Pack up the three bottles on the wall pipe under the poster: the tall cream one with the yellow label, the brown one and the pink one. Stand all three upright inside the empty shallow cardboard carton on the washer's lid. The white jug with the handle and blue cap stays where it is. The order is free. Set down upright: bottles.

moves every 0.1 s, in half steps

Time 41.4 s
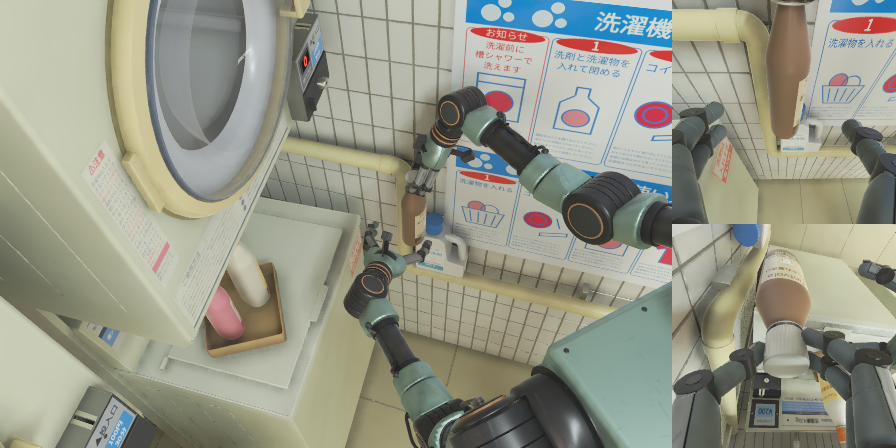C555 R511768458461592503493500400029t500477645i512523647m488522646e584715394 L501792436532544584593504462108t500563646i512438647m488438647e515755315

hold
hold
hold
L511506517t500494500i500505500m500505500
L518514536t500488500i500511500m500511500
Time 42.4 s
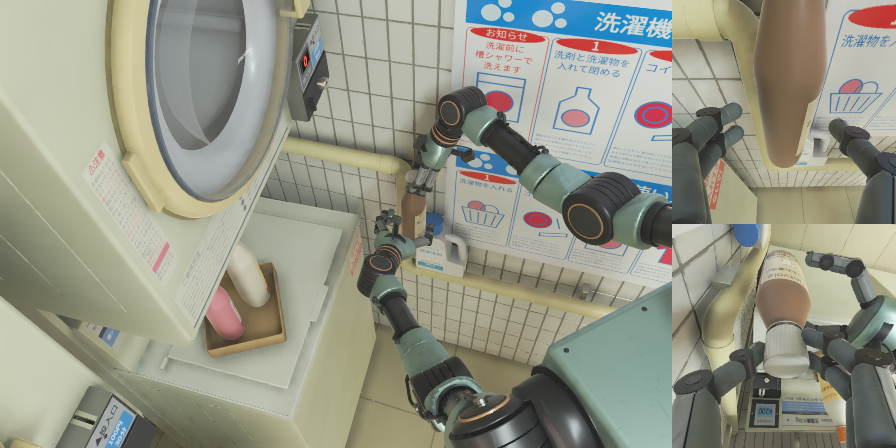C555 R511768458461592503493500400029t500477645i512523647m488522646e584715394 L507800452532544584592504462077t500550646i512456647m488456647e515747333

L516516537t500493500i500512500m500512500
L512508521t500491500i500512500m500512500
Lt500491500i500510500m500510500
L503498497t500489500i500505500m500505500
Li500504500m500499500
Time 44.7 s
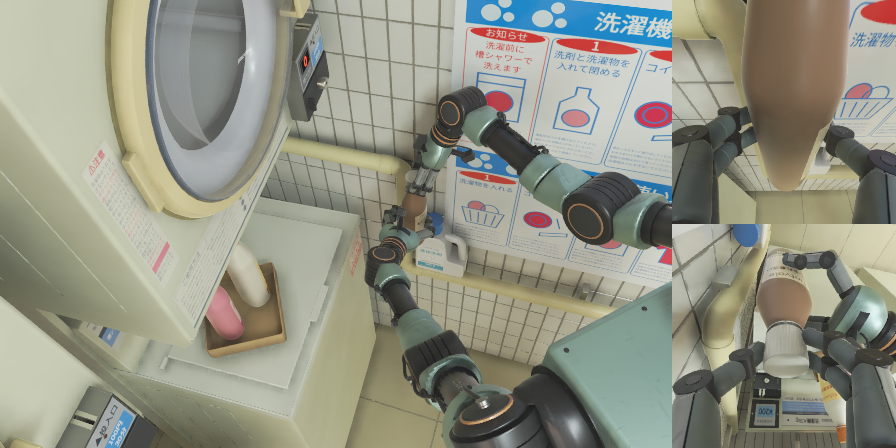C555 R511768458461592503492500400030t500476645i512524647m488523646e584715394 L509802457532545584593504462049t500538645i512472647m488472647e513742340

Rt500497500i500503500m500503500
Rt500497500i500503500m500504500
Rt500492500i500508500m500508500
Rt500490500i500512499m500510500
hold
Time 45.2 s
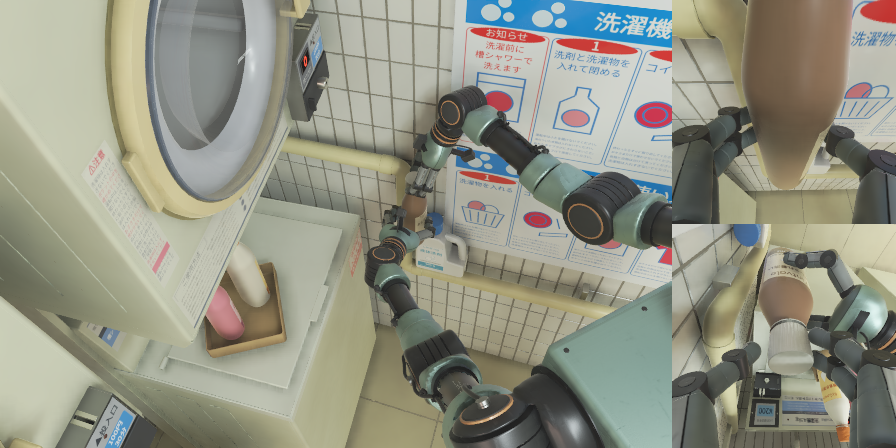C555 R511768458461592503493500400046t500468645i512532647m488530646e584715394 L509802457532545584592504462049t500538645i512473647m488472647e513742340

Ri500505500
Rm500503500
Ri500499500
Rt500499500i500499500
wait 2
R503486497
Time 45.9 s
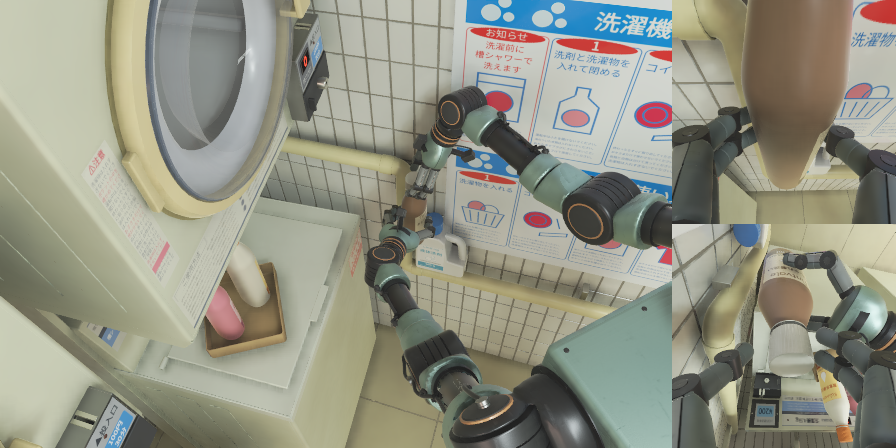C555 R511768458461592503493500400056t500463645i512536646m488536646e584715394 L509802457532544584593504462049t500538645i512473647m488472647e513742340

R503466497
R501442497501500497500 L490494491500496500500
R499424498500500494500 L469492480500486500500
R497424497500500494500 L444490466500474500500
R494438496500500494500 L424486454502466499500
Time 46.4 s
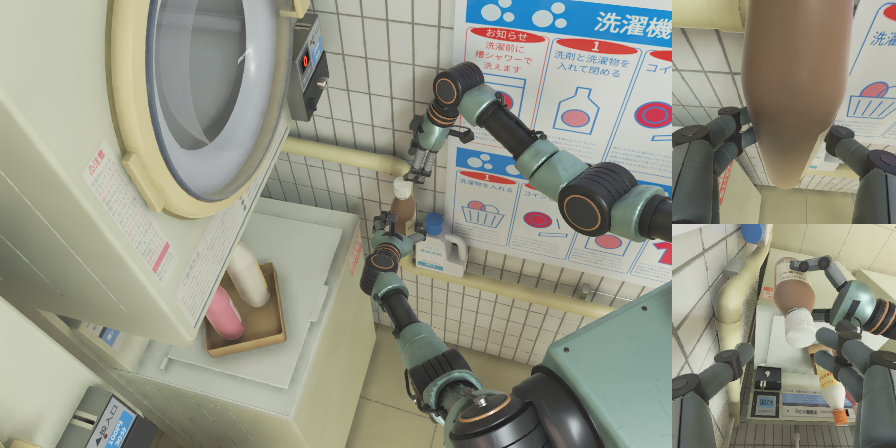C555 R510753458464593503493500400056t500463645i512536646m488536646e582710395 L500801452521545587597504474049t500538645i512473647m488472647e515746333

R496460495 L412484444502462499500
R500482496 L411480438501460502500
L415478437501460502500
R506498500 L414480433500460500500
L414482433502462499500
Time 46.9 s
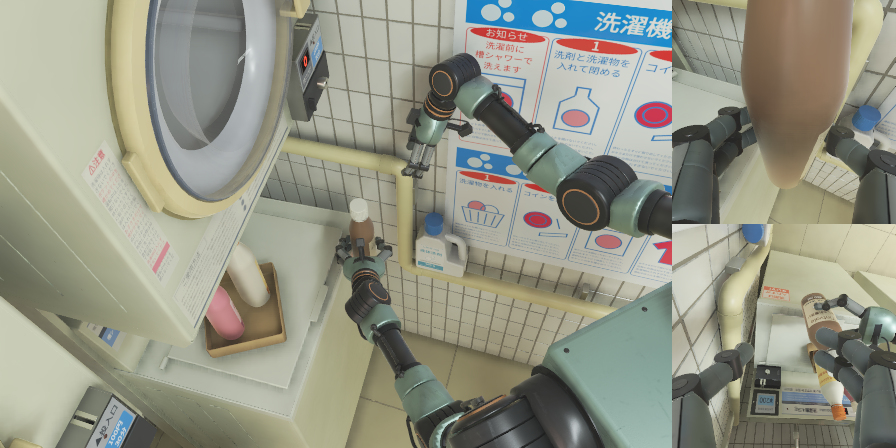C555 R510749458466594503493500400056t500463645i512536646m488536646e580707395 L476797436490545589599504509049t500538645i512473647m488472647e516755315

L413484431502464499500
L415486432501466502500
L413488431501466502500
L411488432500466500500
L411490432500466500500
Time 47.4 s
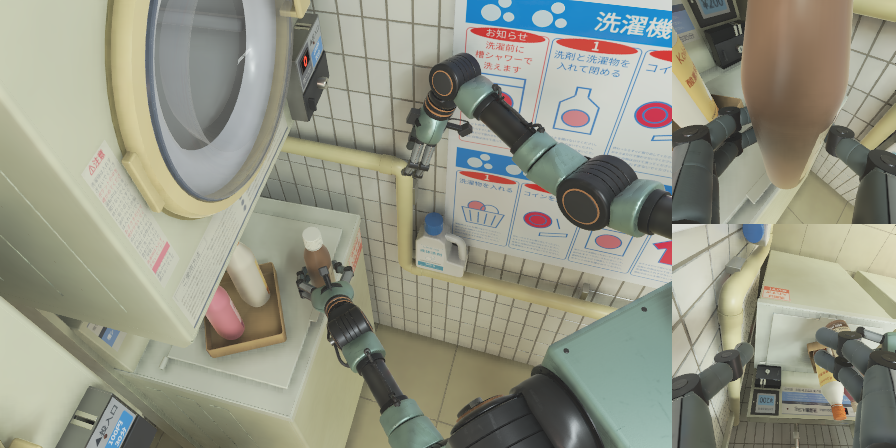C555 R510749458466594503493500400056t500463645i512536646m488536646e581707396 L452795418464545582592504538049t500538645i512473647m488472647e510757301

L411492436500466500500
L408496439500464500500
L405496449501464502500
L402498457501462502500
L408496474500468500500
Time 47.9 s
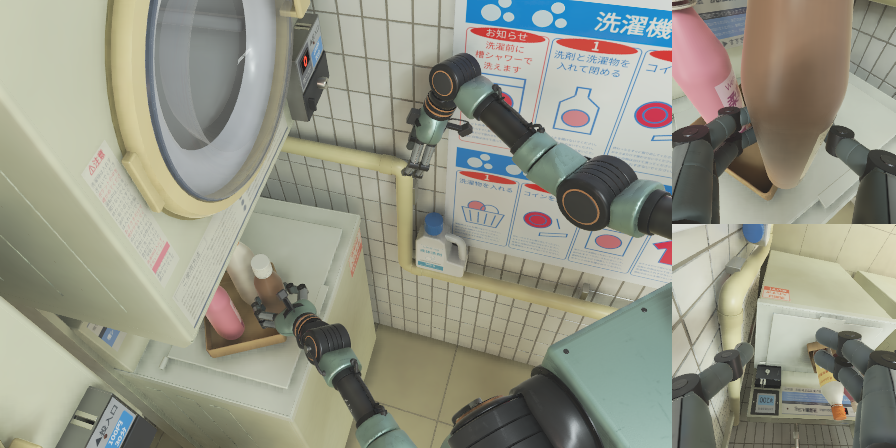C555 R509749458466594503493500400056t500463645i512536646m488536646e581707396 L427795404440544567576504565049t500538645i512473647m488472647e501756296

L429496495500478500500
L455496505500488500500
L484496504500494500500
hold
R505496496 L506494498
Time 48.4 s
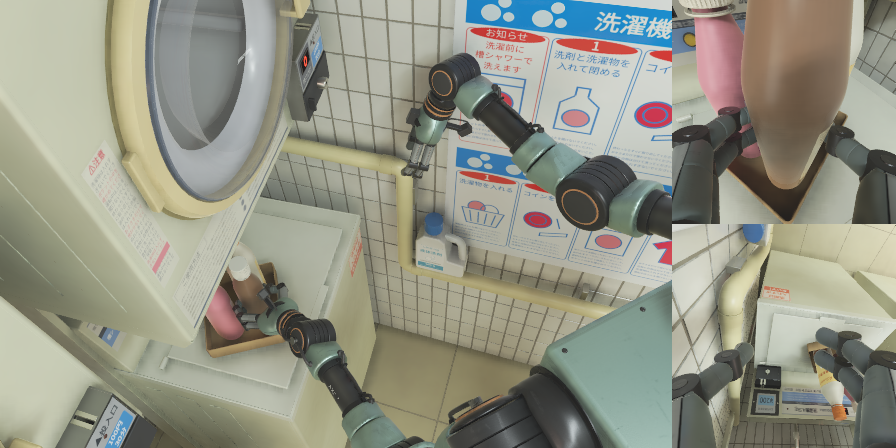C555 R509750458466594503493500400056t500463645i512536646m488536646e581707396 L418795404436544562571504571049t500538645i512473647m488472647e497754301

hold
L501510497
L500532494497498499500
L499548492
L500550494
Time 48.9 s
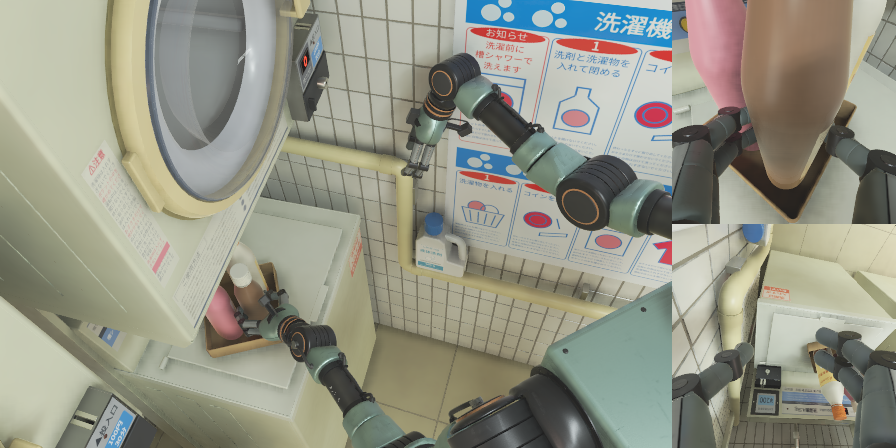C555 R509750458466594503493500400056t500463645i512536646m488536646e581707396 L417803403435546561570504571049t500538645i512473647m488472647e497753303

L503538497
L506516498
L506500498
hold
hold
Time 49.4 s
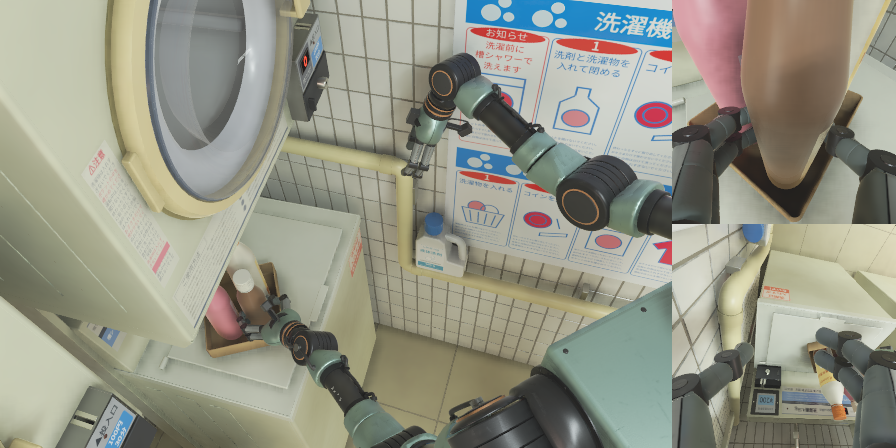C555 R509749458466594503493500400056t500463645i512536646m488536646e581707396 L417807403435546561570504571049t500538645i512473647m488472647e497753305

hold
hold
hold
hold
L504496500
L504502500
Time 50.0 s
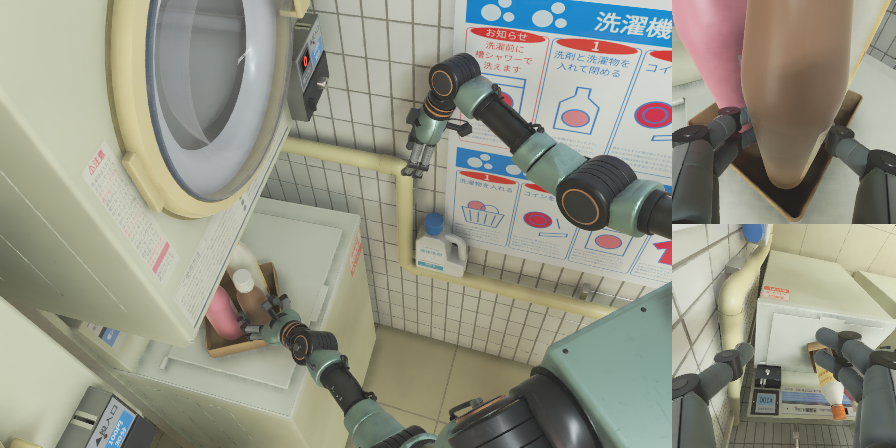C555 R509749458466594503493500400056t500463645i512536646m488536646e581707396 L417807403435546561570504571049t500538645i512473647m488472647e497753305

L504506499
L504508499
L502508499
L503494497
Li500520493m500521493
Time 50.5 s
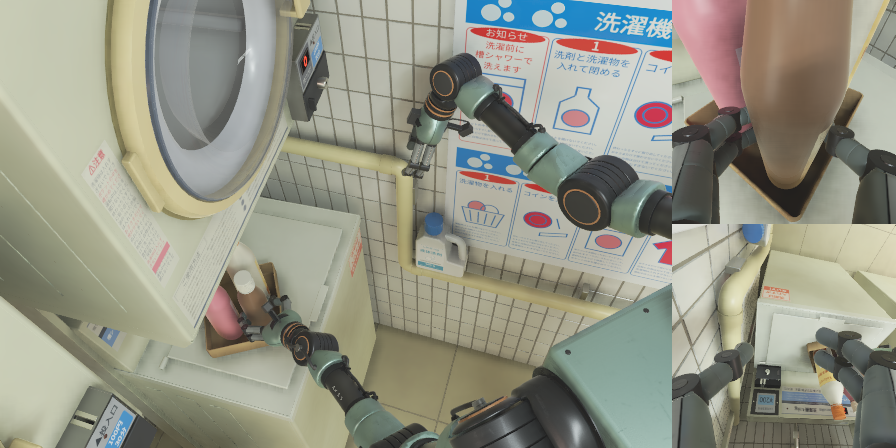C555 R510749457466594503493500400056t500463645i512536646m488536646e581707396 L418808403435546561570504571049t500538645i512473647m488472647e497753306

L502496499
hold
hold
hold
Lt500481497i500515496m500515496
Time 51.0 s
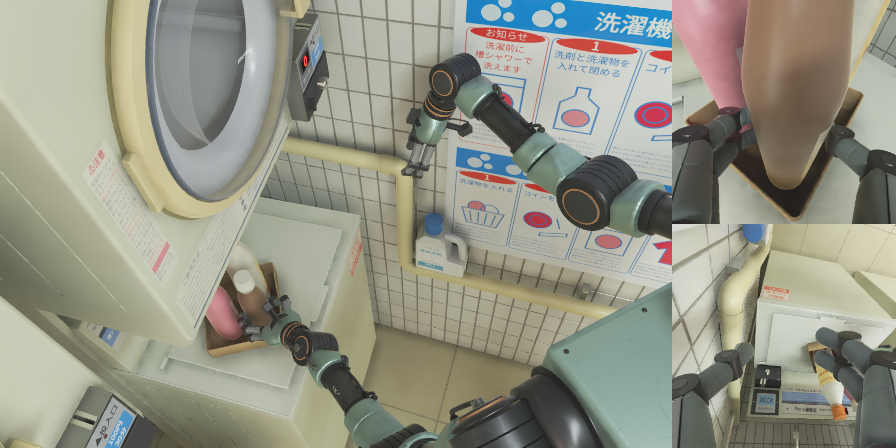C555 R509749458466594503493500400056t500463645i512536646m488536646e581707396 L417808403435546561570504571048t500538645i512473647m488472647e497753306

Lt500494499i500505499m500505499
Lt500501500i500499500m500499500
Lt500502500i500498500m500498500
Lt500503500i500497500m500497500
Lt500504500i500496500m500496500
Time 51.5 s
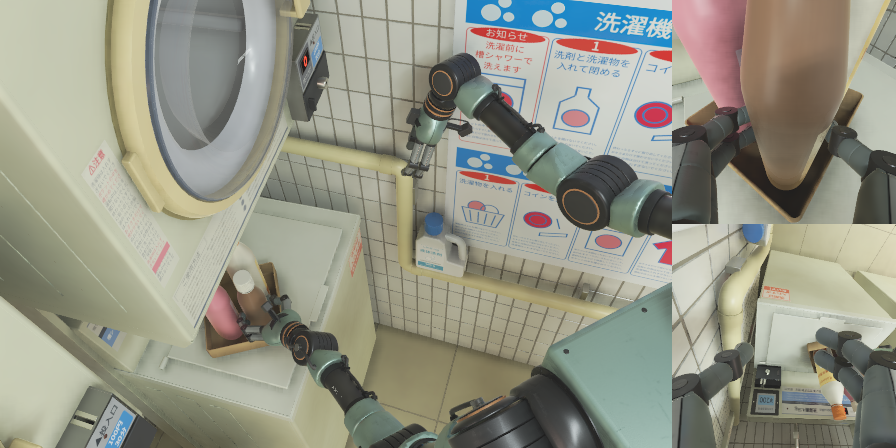C555 R509749458466594503493500400056t500463645i512536646m488536646e581707396 L417808403435545561570504571055t500541645i512470647m488469647e497753306

Lt500511500i500482499m500483499
Lt500508500
Lt500504500i500488500m500488500
Lt500499500m500496500
hold
hold
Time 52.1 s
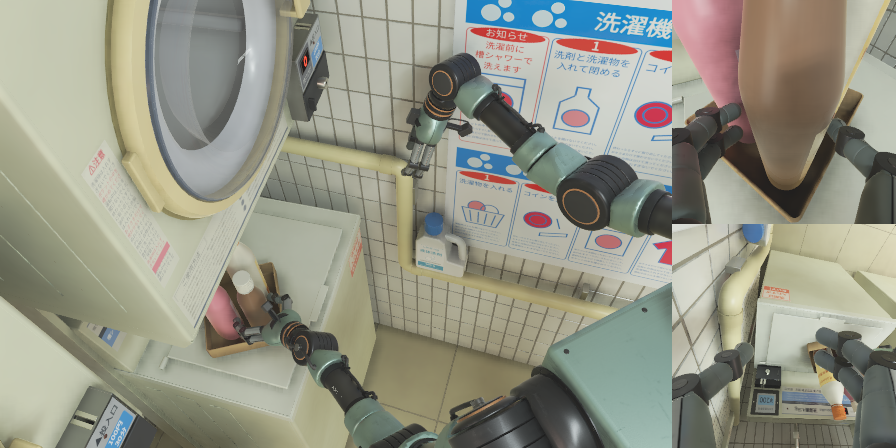C555 R509749458466594503493500400056t500463645i512536646m488536646e581707396 L417808403435546561570504571077t500548645i512454647m488454647e497753306

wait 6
L505498496
L518494485
L531490471
L547484456
L558478445
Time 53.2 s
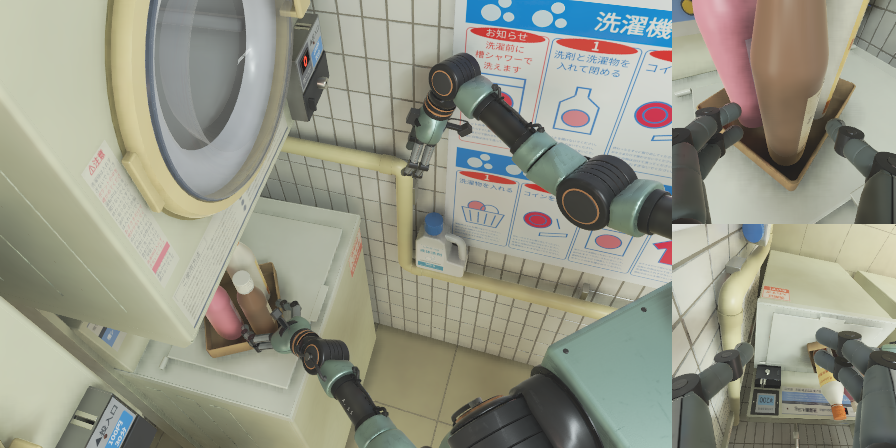C555 R509749458466594503493500400056t500463645i512536646m488536646e581707396 L424806397435546561570504571077t500548645i512454647m488454647e501755298

L564472438
L569468434
L567466435
L566466438
L554470451
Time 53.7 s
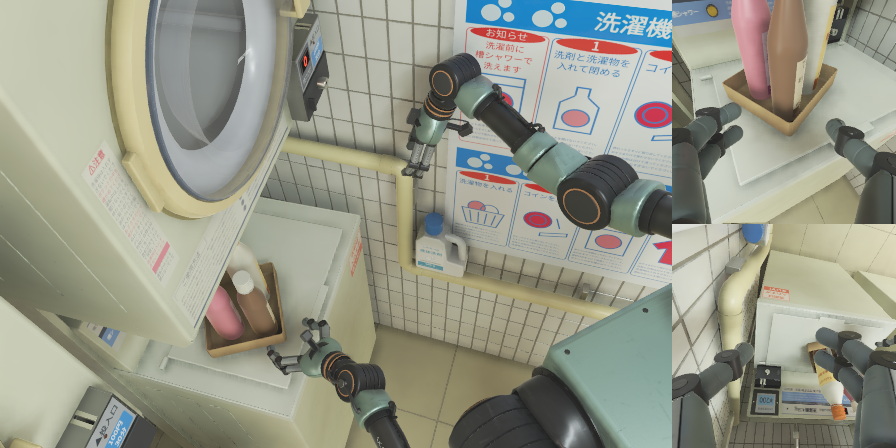C555 R510749457466594503493500400056t500463645i512536646m488536646e581706396 L441798380435546561570504571077t500548645i512454647m488454647e511757275

L536478466
L519488484
L509496494
hold
hold
